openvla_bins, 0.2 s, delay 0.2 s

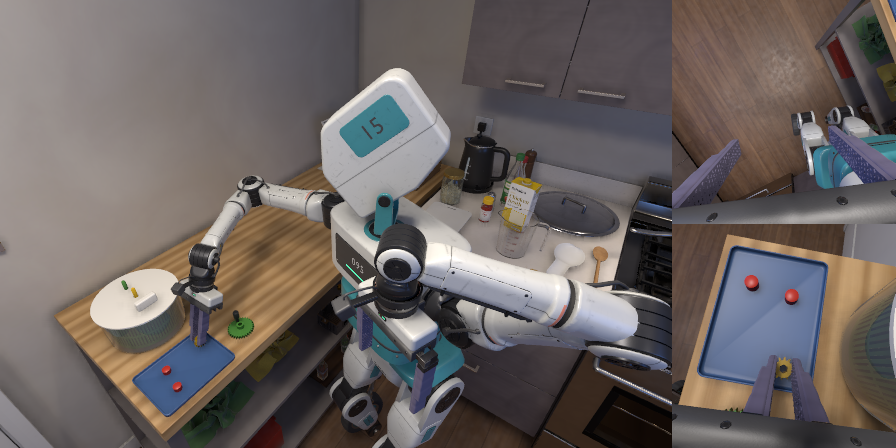R -397 328 1100, -17 93 31, -82 -31 49, 21. L 91 250 648, 2 82 57, -53 -48 70, 128. Base. Camera 919, -2 -82 -57

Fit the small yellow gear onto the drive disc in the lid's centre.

128 119 122 128 128 128 1 128 128 128 128 128 128 255 128 128 128
